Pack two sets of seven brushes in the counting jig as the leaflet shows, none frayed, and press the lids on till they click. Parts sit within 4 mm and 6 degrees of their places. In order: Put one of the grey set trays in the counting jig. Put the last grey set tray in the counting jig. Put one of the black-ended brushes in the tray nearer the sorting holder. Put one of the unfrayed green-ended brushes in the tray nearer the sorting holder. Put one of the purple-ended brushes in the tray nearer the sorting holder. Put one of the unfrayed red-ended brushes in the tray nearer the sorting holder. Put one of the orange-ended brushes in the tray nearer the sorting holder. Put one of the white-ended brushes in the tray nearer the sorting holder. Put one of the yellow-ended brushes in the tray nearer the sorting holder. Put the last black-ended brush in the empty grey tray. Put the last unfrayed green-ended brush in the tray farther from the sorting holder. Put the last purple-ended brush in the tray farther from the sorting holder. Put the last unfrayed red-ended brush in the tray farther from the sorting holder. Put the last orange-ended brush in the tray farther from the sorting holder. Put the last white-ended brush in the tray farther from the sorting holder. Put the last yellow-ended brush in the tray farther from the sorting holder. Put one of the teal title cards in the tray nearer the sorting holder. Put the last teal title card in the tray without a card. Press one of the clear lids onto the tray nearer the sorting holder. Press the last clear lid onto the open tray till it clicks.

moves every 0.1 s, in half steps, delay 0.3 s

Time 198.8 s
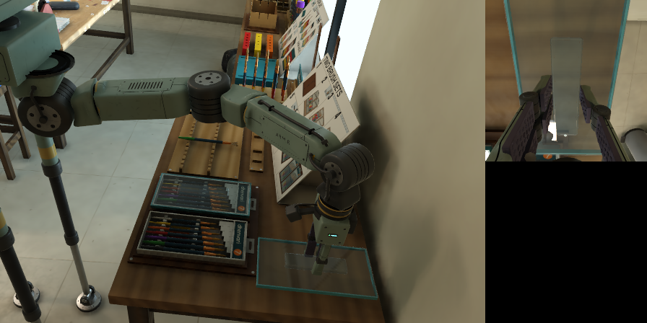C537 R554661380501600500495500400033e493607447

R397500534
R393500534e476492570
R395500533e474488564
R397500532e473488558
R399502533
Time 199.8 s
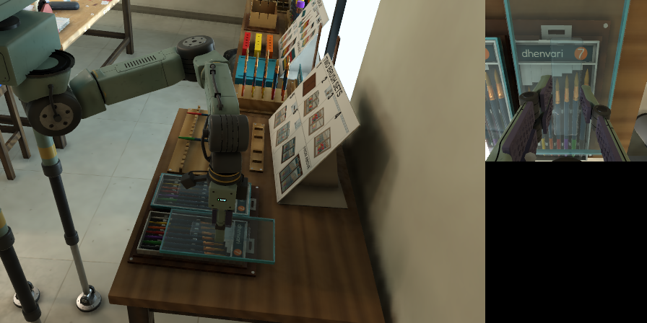C537 R502660397501600500496500400033e481603485

R490514502
R498510501
hold
R500502500
hold
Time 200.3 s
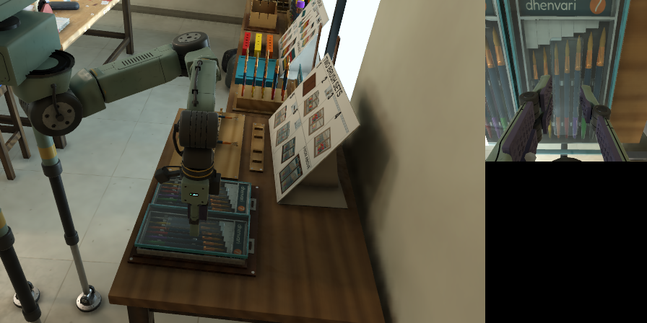C537 R491663401500600500495500400033e478603490

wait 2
R502510499
R501518497
R501522497
R500520500
R500518500
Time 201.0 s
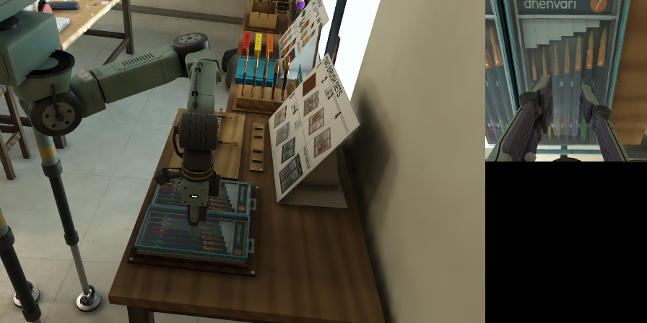C537 R491664401500600500495500400033e479604490

R500520500
R500524500
hold
hold
R500516500
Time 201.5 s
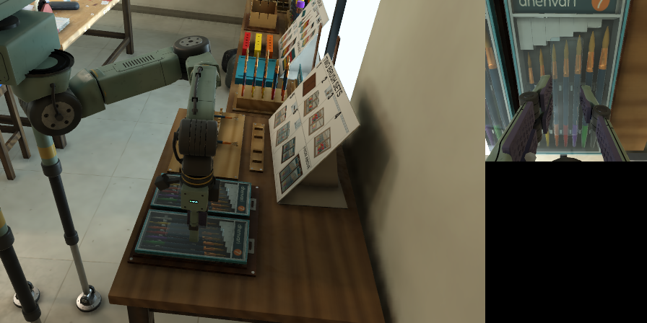C537 R491667401500600500495500400033e479606490

R500508500
R500504500
R500502500
R502500499
R502500499500500500511
hold
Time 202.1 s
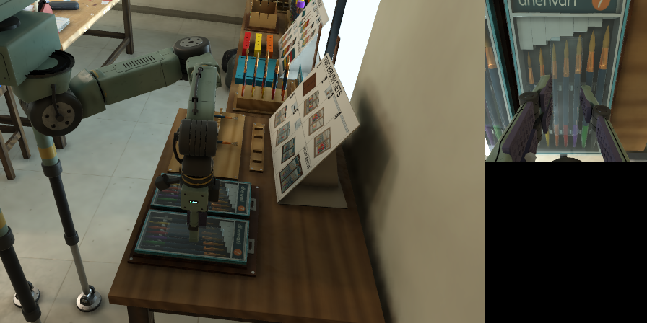C537 R491667401500600500495500400033e479606490

hold
hold
hold
hold
R498480501e496484501
R494460502e493474503
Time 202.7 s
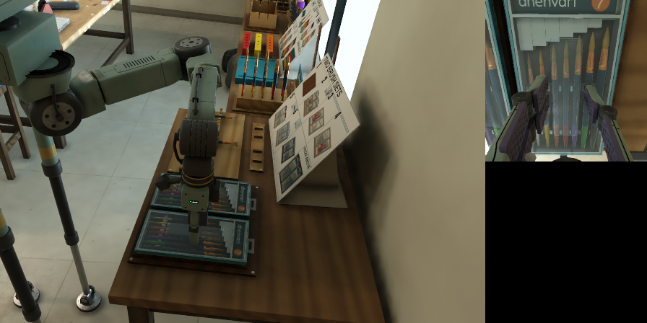C537 R491667400500600500495500400044e479606490

R480444508e487468510
R463444515
R452448519
R452458519
R462474513
R475484508
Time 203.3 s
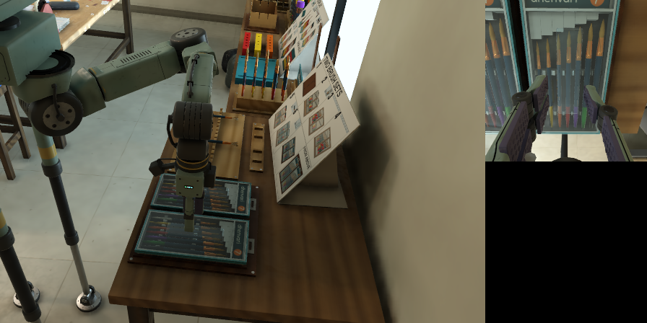C537 R487657402500600500495500400044e477600492

R489492504
R494496502
hold
hold
hold
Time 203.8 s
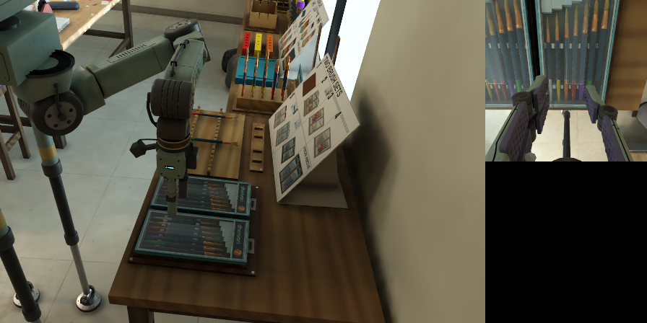C537 R479650405500600500495500400044e473597495

hold
hold
hold
hold
hold
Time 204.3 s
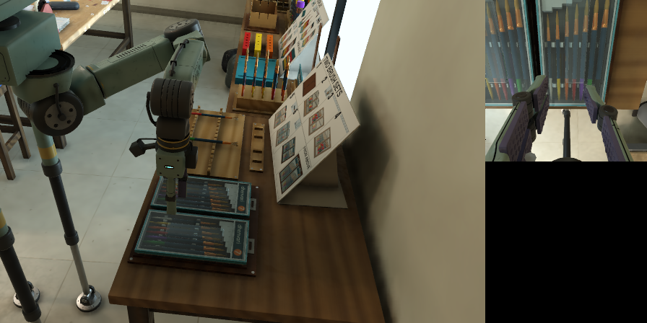C537 R478650405500600500495500400044e473597495

hold
hold
hold
hold
hold
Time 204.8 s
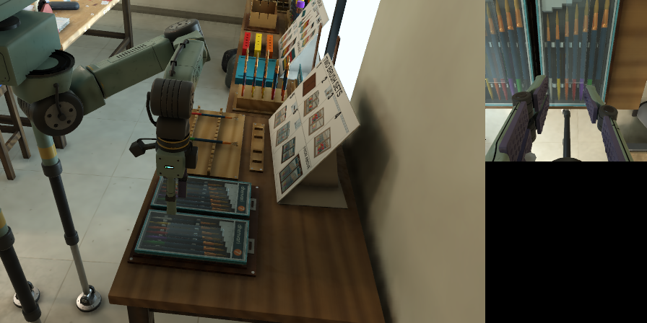C537 R478650405500600500495500400044e473597495

done
